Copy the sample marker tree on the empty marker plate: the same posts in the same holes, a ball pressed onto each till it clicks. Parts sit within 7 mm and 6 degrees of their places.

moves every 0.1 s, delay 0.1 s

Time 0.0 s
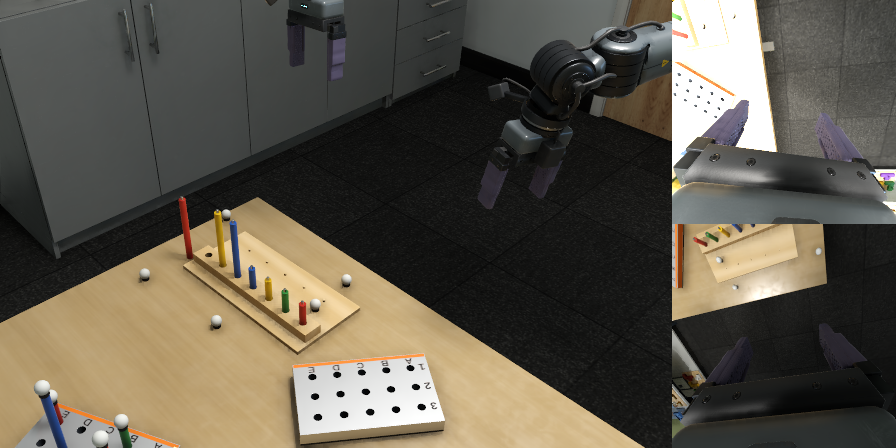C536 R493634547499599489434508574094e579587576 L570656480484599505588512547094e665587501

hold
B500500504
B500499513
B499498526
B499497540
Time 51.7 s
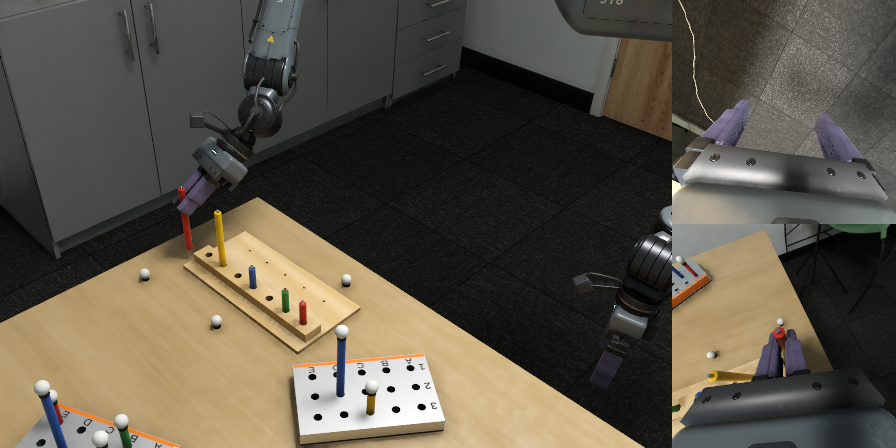C536 R433682511435564458446500584011e488569570 L616726458484599495545512589094e682657530

R505447495500495500500
R509448492500495500500
R516453486500495500500
R523460479500495500500
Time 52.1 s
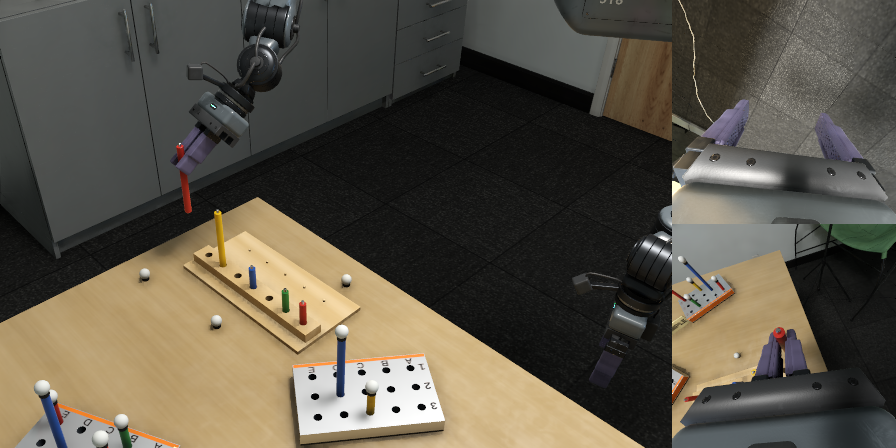C536 R437657507439564453439500579011e494545575 L616726458484599495545512589094e682657530

R531476471500495500500
R537492466500495500500
R540503463500495500500
R541507462500495500500
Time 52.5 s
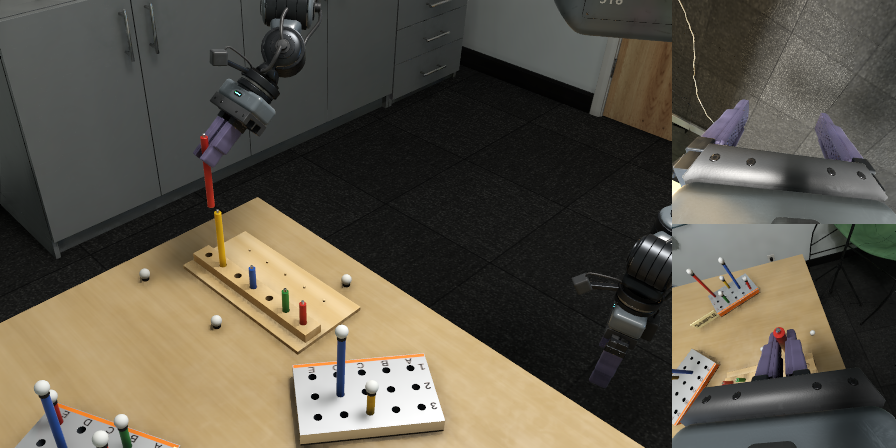C536 R451651494442564449434499575011e495542575 L616726458484599495545512589094e682657530

R540507463499494500500
R540507463499494499500
R541508463500494499500
R541507463500494500500
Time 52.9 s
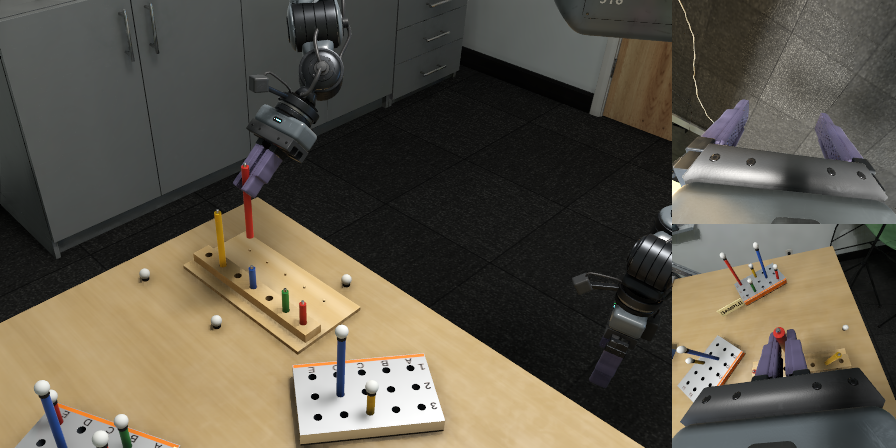C536 R469654477447564444428500569011e491552572 L616726458484599495545512589094e682657530

R540507464500495500500
R540508464500495500500
R541508463500494500500
R541507463500494500500
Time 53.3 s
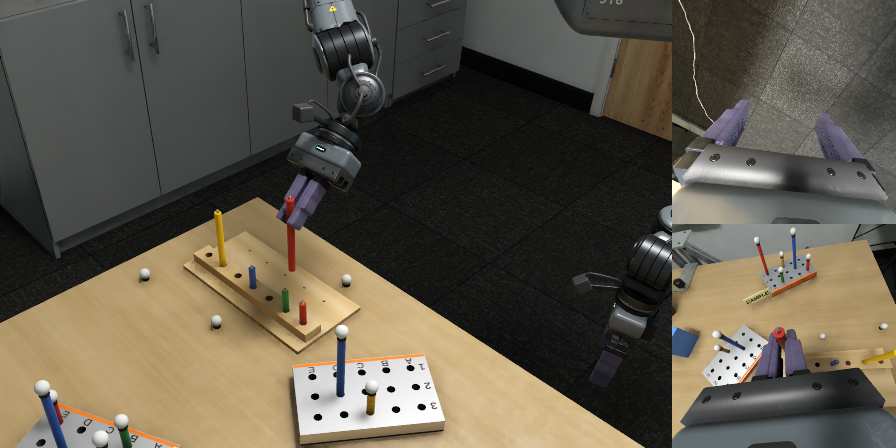C536 R489658459453564440421500562011e487577564 L616726458484599495545512589094e682657530

R540507464500494500500e504545476
R540507464500495500500
R541507463500495500500
R541508463500495500500
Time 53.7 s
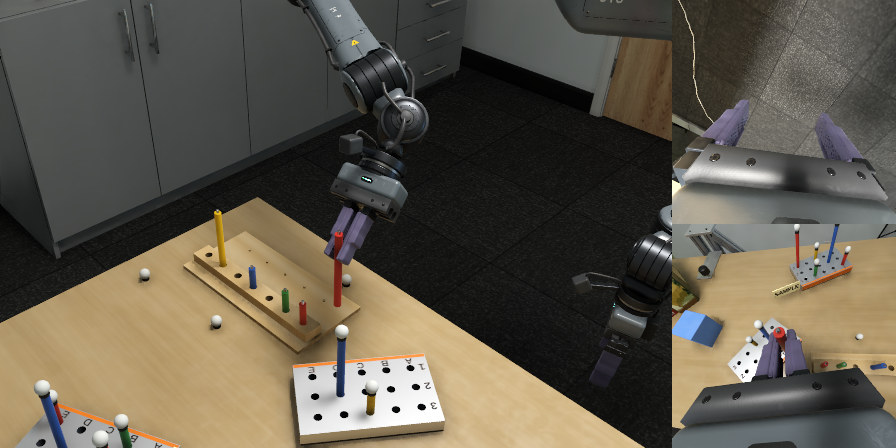C536 R507661442458564436416500555011e491597552 L616726458484599495545512589094e682657530

R540507464499495500500
R540508465499495500500
R539513466500495500500
R536520468500495500500
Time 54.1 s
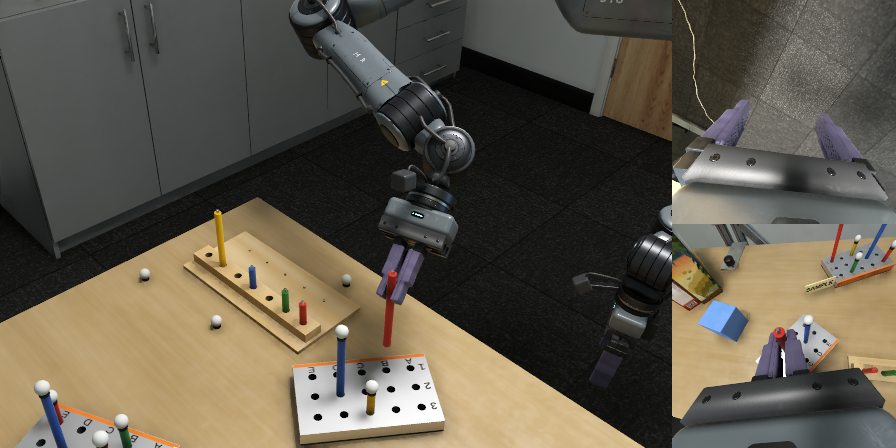C536 R522665428462564433413500549011e496609541 L616726458484599495545512589094e682657530

R528529475500496500500
R518536484500496500500
R508531493
R502521499499499500500
